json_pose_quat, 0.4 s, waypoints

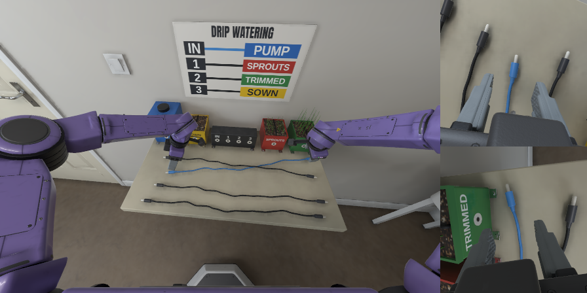R 569 -391 94, 34 -29 -89, -94 -5 -34, 50. L 529 199 89, -4 38 -93, 100 9 -1, 50. Base. Head 0 49. Camera 129 0 641, 66 0 -75, 0 -100 0
{"right": {"position": [0.569, -0.391, 0.094], "rotation": [0.018, -0.689, 0.687, -0.229], "gripper": 0.050}, "left": {"position": [0.529, 0.199, 0.089], "rotation": [0.144, -0.661, -0.725, -0.128], "gripper": 0.050}, "base": [0.000, 0.000, 0.000], "head": [0.001, 0.852]}

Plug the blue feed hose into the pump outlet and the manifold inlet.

{"right": {"position": [0.578, -0.412, 0.078], "rotation": [0.001, -0.692, 0.676, -0.254]}, "left": {"position": [0.532, 0.192, 0.076], "rotation": [0.141, -0.662, -0.725, -0.128]}, "head": [0.003, 0.852]}
